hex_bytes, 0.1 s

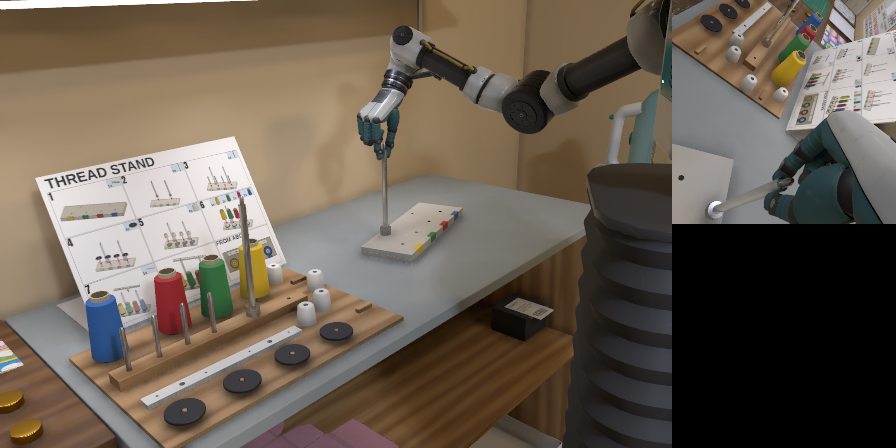R 89 309 1312, 0 100 0, -74 0 -68, 1, tips 15 34 125, 16 57 126, 7 43 74, -10 40 66, -22 39 60. Base. Camera 523, -2 34 94, 100 5 0

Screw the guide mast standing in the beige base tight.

7FB7FB80280C7FA9FAFED80583B7EA80C7CA7E78008007F38008007F38008007F3800800800
